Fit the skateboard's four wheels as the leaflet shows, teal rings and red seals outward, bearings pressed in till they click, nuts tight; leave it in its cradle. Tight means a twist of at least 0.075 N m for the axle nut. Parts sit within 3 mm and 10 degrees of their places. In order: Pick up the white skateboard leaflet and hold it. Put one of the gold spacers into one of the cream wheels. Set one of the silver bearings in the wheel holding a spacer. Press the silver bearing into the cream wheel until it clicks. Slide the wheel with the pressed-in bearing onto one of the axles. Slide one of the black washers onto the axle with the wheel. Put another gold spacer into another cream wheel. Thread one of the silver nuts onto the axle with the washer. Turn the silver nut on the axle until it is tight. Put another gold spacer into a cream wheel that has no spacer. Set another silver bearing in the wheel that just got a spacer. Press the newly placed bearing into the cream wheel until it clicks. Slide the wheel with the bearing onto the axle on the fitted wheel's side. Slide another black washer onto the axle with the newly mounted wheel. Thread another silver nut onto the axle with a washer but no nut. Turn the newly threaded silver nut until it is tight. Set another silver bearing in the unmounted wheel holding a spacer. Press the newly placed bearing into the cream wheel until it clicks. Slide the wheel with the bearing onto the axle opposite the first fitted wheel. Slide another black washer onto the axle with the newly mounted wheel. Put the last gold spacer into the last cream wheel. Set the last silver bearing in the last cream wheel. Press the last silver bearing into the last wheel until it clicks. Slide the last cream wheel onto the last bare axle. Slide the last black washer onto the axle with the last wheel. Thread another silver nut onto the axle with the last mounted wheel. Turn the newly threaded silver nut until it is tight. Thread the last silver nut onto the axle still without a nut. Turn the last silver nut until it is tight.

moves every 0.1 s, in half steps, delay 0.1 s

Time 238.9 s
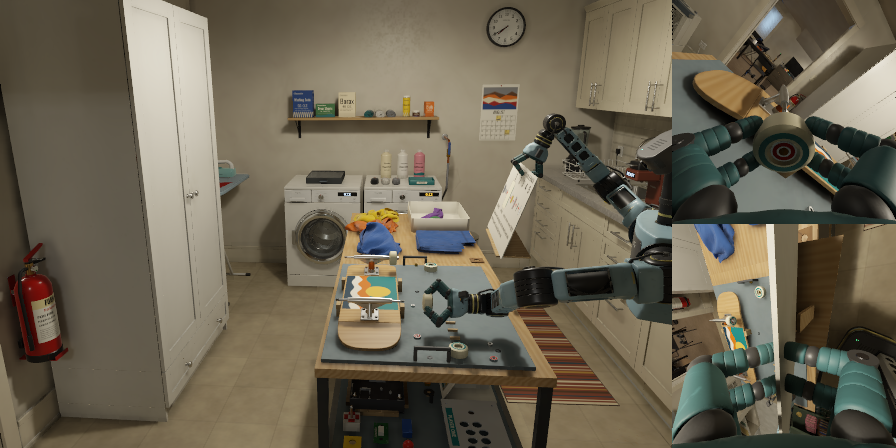C516 R669585702457590508588543482000t519493607i519505607m481506607r481493608e743591679 L563661598401500511508427568035t519526611i519474611m481475611r481525611e617621527

L471498499498500499500
L453498500
L444498502
L447498501
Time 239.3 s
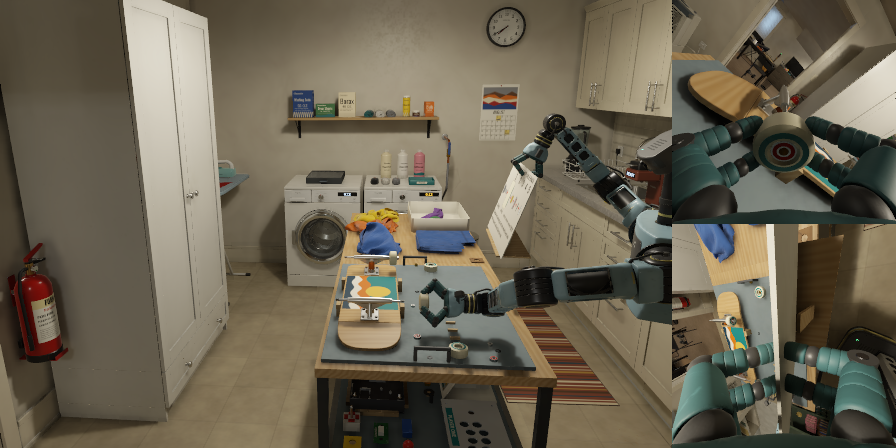C516 R669585702457590508588543482000t519493607i519505607m481506607r481493608e743591679 L559661599401500511507428569035t519526611i519474611m481475611r481525611e617621527

L458498500
L474498498
hold
hold
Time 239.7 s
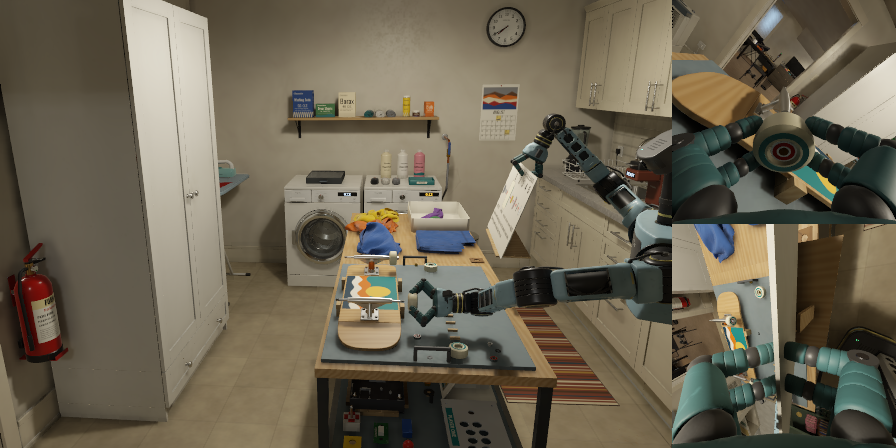C516 R669585702457590508588543482000t519493607i519505607m481506607r481493608e743591679 L551661599401500511507428569035t519526611i519474611m481475611r481525611e618621528

L501498496
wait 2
L500498497
L497498498502500501500i500515491
L494498498
